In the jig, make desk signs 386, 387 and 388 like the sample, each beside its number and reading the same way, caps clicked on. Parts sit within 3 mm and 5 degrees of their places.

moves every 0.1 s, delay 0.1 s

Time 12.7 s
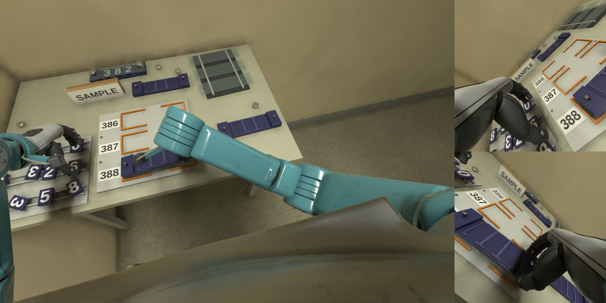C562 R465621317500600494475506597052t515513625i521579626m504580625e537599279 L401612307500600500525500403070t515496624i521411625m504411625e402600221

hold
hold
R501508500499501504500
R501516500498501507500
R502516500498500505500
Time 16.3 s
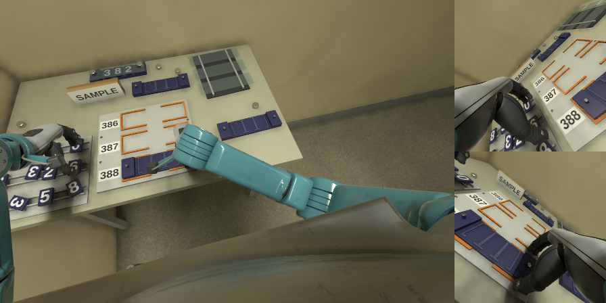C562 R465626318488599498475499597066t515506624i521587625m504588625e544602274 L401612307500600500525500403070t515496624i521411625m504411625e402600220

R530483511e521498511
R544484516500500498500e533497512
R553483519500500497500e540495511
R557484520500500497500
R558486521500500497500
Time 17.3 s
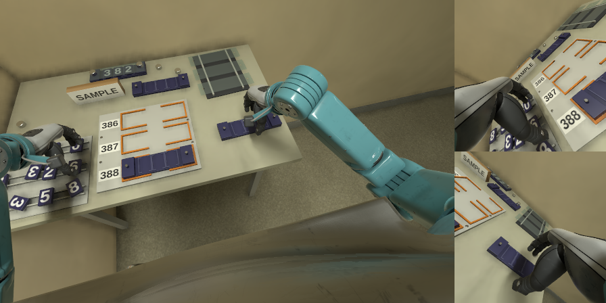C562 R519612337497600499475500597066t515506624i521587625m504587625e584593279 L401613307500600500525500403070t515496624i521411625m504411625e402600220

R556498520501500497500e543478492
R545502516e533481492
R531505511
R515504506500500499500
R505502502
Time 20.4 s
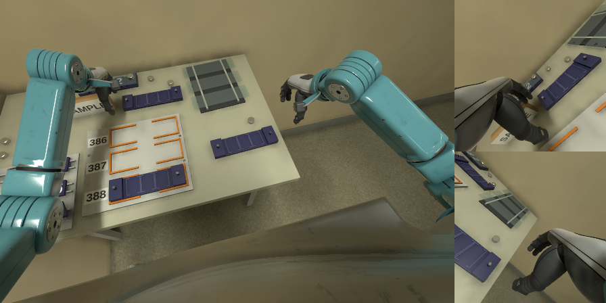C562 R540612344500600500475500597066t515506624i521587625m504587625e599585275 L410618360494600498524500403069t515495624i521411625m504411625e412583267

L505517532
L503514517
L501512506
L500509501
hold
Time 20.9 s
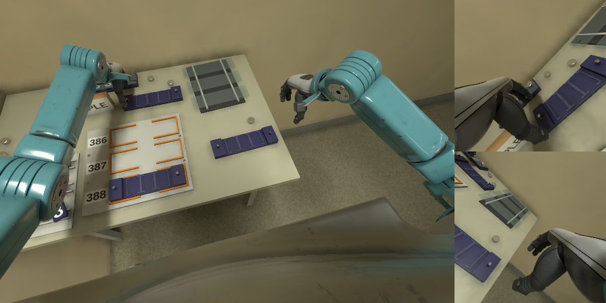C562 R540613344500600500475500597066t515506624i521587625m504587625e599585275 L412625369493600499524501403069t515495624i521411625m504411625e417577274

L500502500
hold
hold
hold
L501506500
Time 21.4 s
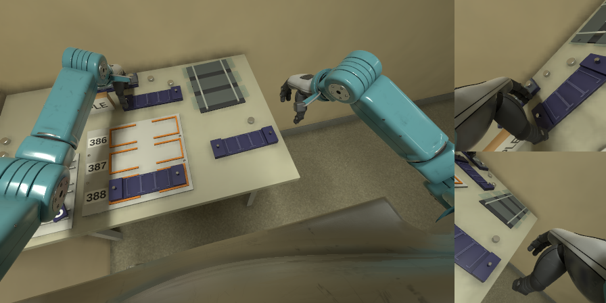C562 R540613344500600500475500597066t515506624i521587625m504587625e599585275 L412625369493600499524501403069t515495624i521411625m504411625e417577273

L502511500
L502513499
L501511500
L501509500
L501506500
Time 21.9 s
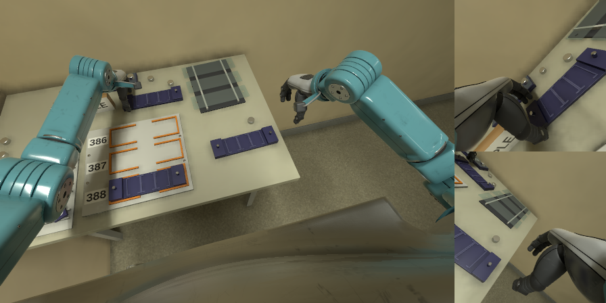C562 R540613344500600500475500597066t515506624i521587625m504587625e599585275 L413631369493600499524501403069t515495624i521411625m504411625e418578274

hold
hold
hold
Lt500494500i500507500m500506500
Lt500489500i500512500m500511500
Lt500488500i500513500m500512500
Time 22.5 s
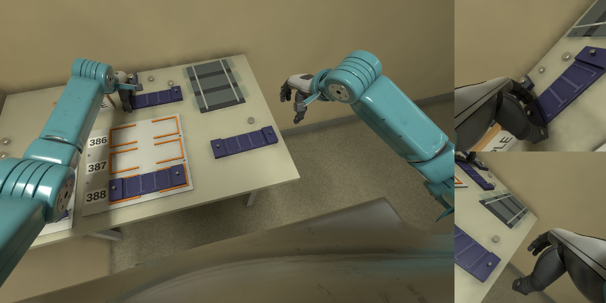C562 R540613344500600500475500597066t515506624i521587625m504587625e599585275 L413632369493600499524501403058t515490624i521417625m504417625e418578273

Lt500490500i500505500m500505500
Lt500494500i500503500m500501500
Lt501480497i500511498m500505498
Lt502467493i499520496m500510497
Lt503465492i499523496m500512497
L500499500501500499500t503464491i499525495m500514497
L499497500501500495500
L498493500502500492500
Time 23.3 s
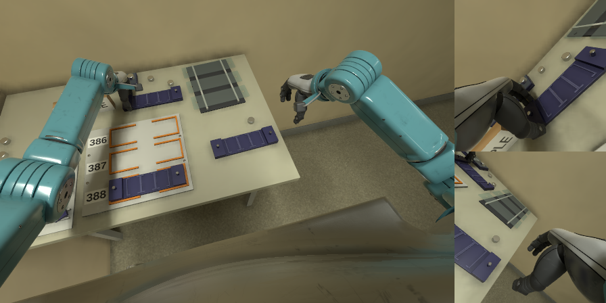C562 R540613344500600500475500597066t515506624i521587625m504587625e599585275 L413631369495600500524501403051t515487625i521421625m504420625e418578273

L498488500503500491500m501513497
L498484499502500493500
L499480499t503465491i500523495m501512497
L500480493t502466492i500522496m500511498
L500484480499500500500t502467492i500521496
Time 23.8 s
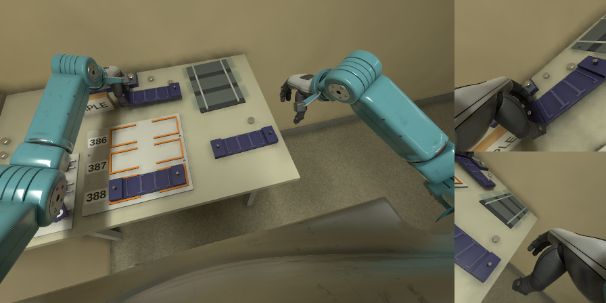C562 R540613344500600500475500597066t515506624i521587625m504587625e599585275 L412624369506600503524501403051t515487625i521421625m504420625e414579271

L498488465497500501500t502468492i499521496
L498488455497500501500t502469493i499520496
L499490449496500500500t502470493
L499493447496500500500
L499497453496500500500m501510498
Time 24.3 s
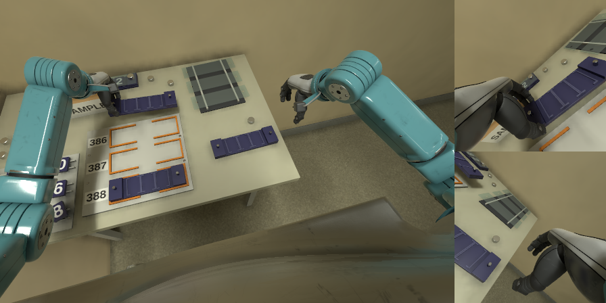C562 R540613344500600500475500597066t515506624i521587625m504587625e599585275 L412618348504600498525498403052t515487625i521421625m504420625e406590253

L499502464497500501500
L499506478
L499508491498500500500
L500508498
L500506501
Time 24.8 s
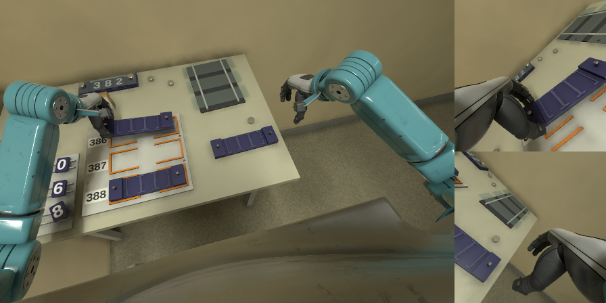C562 R540613344500600500475500597066t515506624i521587625m504587625e599585275 L411620334502600495525494403052t515487624i521421625m504420625e403594245

L500503500500500499500
hold
hold
hold
L500507501501500496500
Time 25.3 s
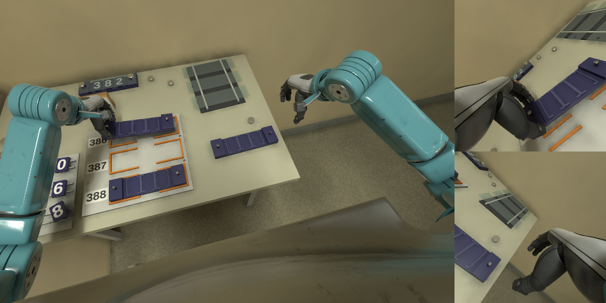C562 R540613344500600500475500597066t515506624i521587625m504587625e599585275 L411621334503600495525494403052t515487624i521421625m504420625e403594245

L499514501502499493500
L499514500502499495500
L500509500
L500506500
L501504500
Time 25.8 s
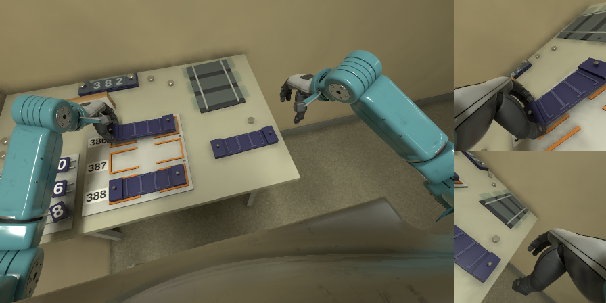C562 R540613344500600500475500597066t515506624i521587625m504587625e599585275 L411626335509600497525495403052t515487624i521421625m504420625e404595243

L502502500500500499500
L503502501
L502504500501500497500
L500505500502500496500
L499504501
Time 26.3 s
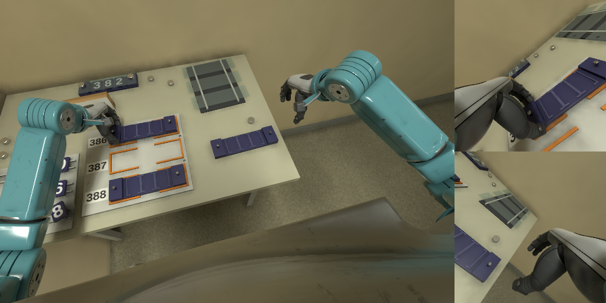C562 R540613344500600500475500597066t515506624i521587625m504587625e599585275 L412628335512599498525495403052t515487624i521421625m504420625e405596242

L499501503501500499500
L499501501503500500500
L500501499505500501500t504469493
L500501499505500501500
L500500499
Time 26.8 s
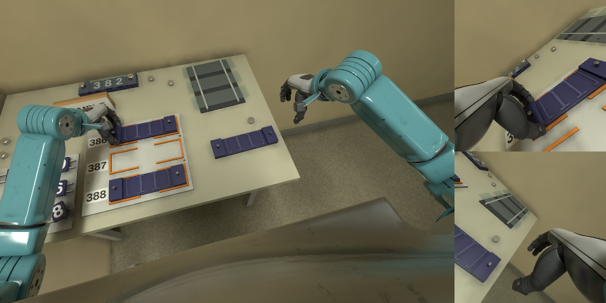C562 R540613344500600500475500597066t515506624i521587625m504587625e599585275 L412629335512599503525500403052t515488624i521421625m504421625e405597239

L500500499502500500500
hold
hold
hold
R494502496500500499500t500499500i500501500m500502500 Lt501484498i500510499m500505500
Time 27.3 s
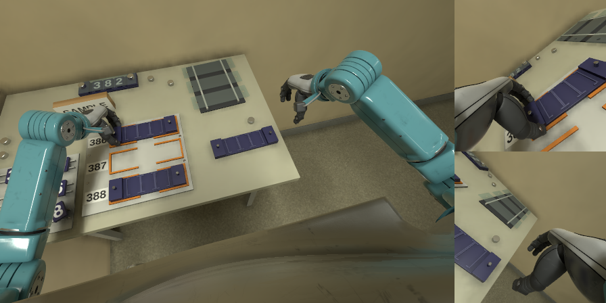C562 R540613344500600500475500597066t515506624i521587625m504587625e599585275 L412630335512599505525502403052t515488624i521421625m504421625e405597238

R487506491501499498500 Lt499500500i500501500m500501500
R478513485502499497500 L500499500t500501500i500499500m500499500
R472520481502499496500t500499500 L500496500t500501500i500498500m500498500
R474521482502499497500 L500488499t500501500i500498500m500498500
R482518487501499498500 L499480497t500502500i500497500m500497500
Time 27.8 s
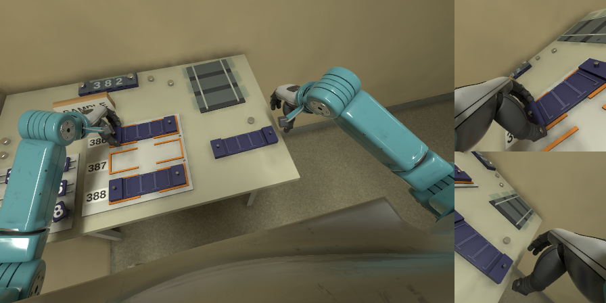C562 R530619337505600502473499596068t515505624i521588625m504589625e592592273 L412628335512599505525502403056t515490624i521419626m504419625e404597238

R491515493 L496478488499500502500t500506500i500493500m500493500
R497512498500499499500 L491481478498500503500t500504500i500495500m500495500
R500507500 L486481467498500504500t500502500e481496478
R500504500 L484480460498500504500
L484482457498500505500
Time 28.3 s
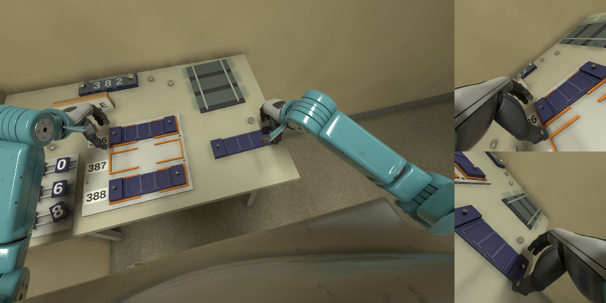C562 R527625335507600503472499596069t515505624i521588625m504589625e590593271 L407617324507600504525502403066t515495624i521413626m504413625e397595230

L484486458497500505500t500499500
L487492466497500504500
L491497476498500503500
L495500488
hold
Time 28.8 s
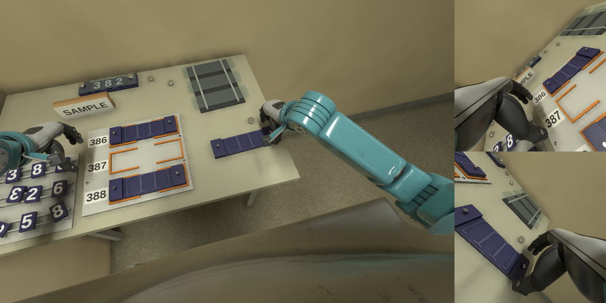C562 R527625335507600503472499596069t515505624i521588625m504589625e590593271 L400612306500600501525501403065t515494624i521413626m504413625e391593217

hold
hold
R499506501
R499511501
R499513500
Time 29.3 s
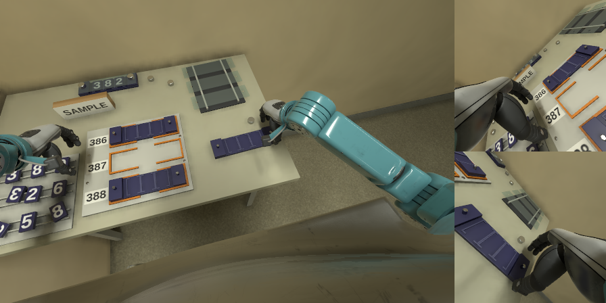C562 R526627335507600503472499596069t515505624i521588625m504589625e590594270 L400612306500600500525500403065t515494624i521413626m504413625e391593217

R499511500
R500509500
R500507500
R500504500
hold
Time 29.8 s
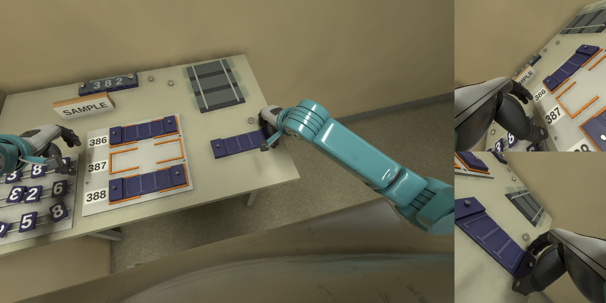C562 R526632335507600503472499596069t515505624i521588625m504589625e590595269 L400612306500600500525500403065t515494624i521413626m504413625e391593217

hold
R500500500t500502500i500497500m500497500
Rt500508500i500492500m500492500
Rt500512500i500488500m500488500
Rt500511500i500489500m500488500
Rt500498500i499500500m500499500
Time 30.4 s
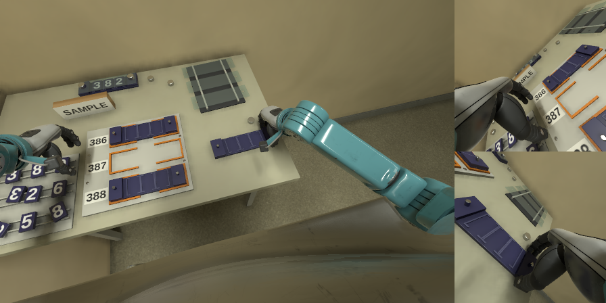C562 R526632335507600503472499596054t515511625i522580626m504580626e590595269 L400612306500600500525500403065t515494624i521413626m504413625e391593217

Rt501512499i499493499m501498499
Rt501527495i499485497m501494498
Rt502538491i500478495m501489497
R500499500500500501500t502535491
R501497500499500504500t503536491i499475495m500486497
R501495500498500507500
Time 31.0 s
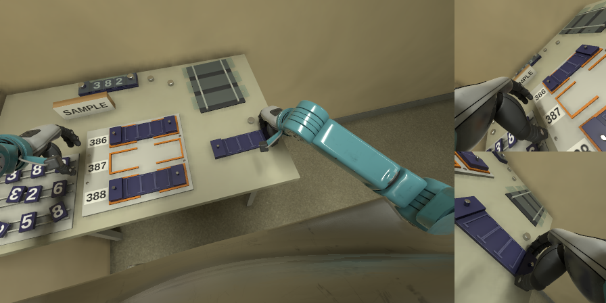C562 R526632335505600503472499596052t515513624i522580625m505580625e590594269 L400612306500600500525500403065t515494624i521413626m504413625e391593217

R502491501498500508500
R502487501498500508500
R501481500t503534491i500477495m500488497
R496477499499500502500t503533492i500478496m500489498
R482480497t502532493i500479496
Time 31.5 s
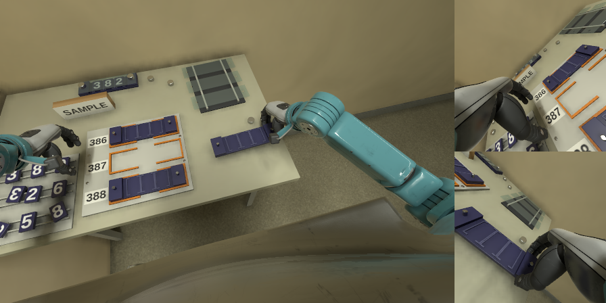C562 R526625335494600500472499596052t515513624i521579625m504580625e593592269 L400612306500600500525500403065t515494624i521413626m504413625e391593217

R466485495499501500500t502531493i500480496
R449488492499501499500
R438487489498501498500
R434488488t502530494i499481496m500490498
R434491488499500499500t502529494e438503519
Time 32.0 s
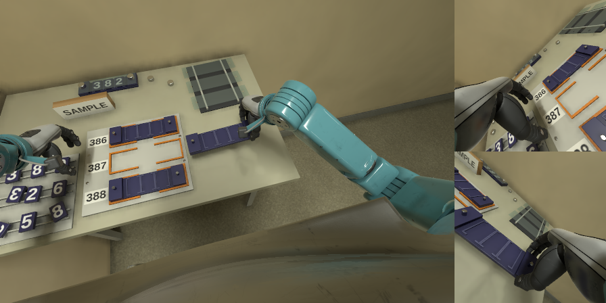C562 R503617331496600497474501596052t515513624i522579626m504580625e568599279 L400612306500600500525500403065t515494624i521413626m504413625e391593217

R434494488499500499500e443494522
R434496489498501499500e444489520
R434499489498501499500e442489510
R436503489499501499500e444488503
R449506490499500500500e459486505
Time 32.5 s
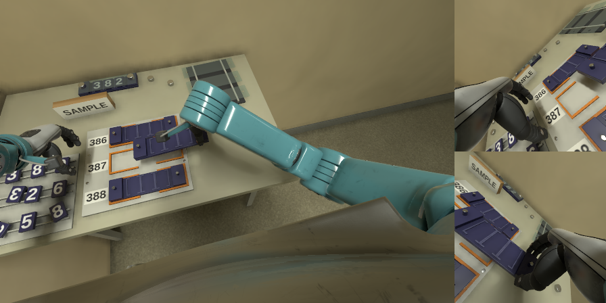C562 R468615325499600495475505597052t515513624i521579625m504580625e537594287 L400612306500600500525500403065t515494624i521413626m504413625e391593217

R465509494499500500500e477486509
R483510498e492491509
R495510500e501496506
R500507500e505498505
R501504500e505498505
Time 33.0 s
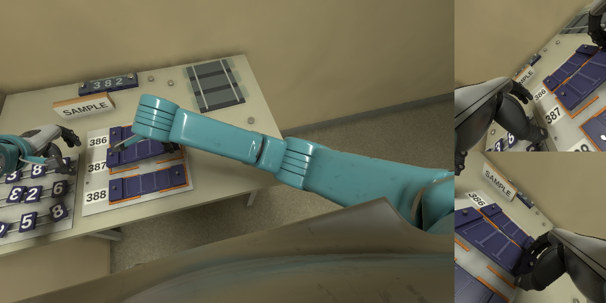C562 R455620323500600494475506597052t515513624i521579625m504580625e532589291 L400612306500600500525500403065t515494624i521413626m504413625e391593217

hold
R500500500500500501500
hold
hold
R499507500499500503500
